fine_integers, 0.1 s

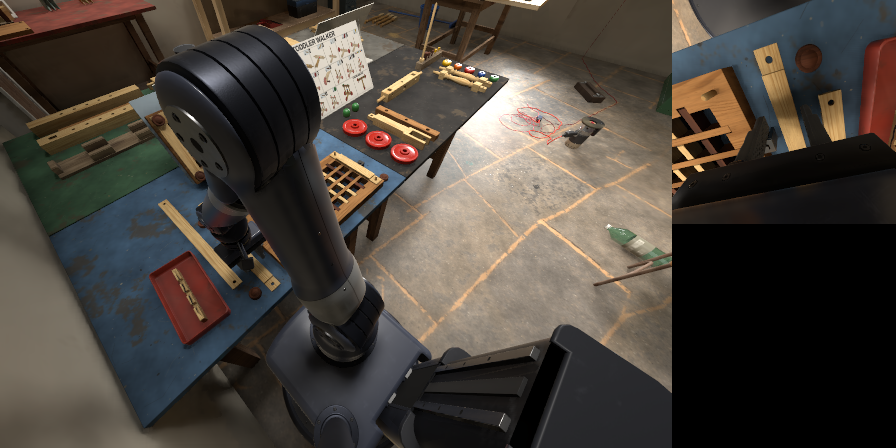R 359 49 53, 0 0 -100, -3 100 0, 45. Base. Head -46 56. Camera -10 102 664, 39 -41 -83, -72 -69 0
35874,4856,5288,425,-31389,69,4530,0,0,0,-8094,9706

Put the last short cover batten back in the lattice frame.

35983,4963,4852,432,-31402,-44,4530,0,0,3,-8101,9706
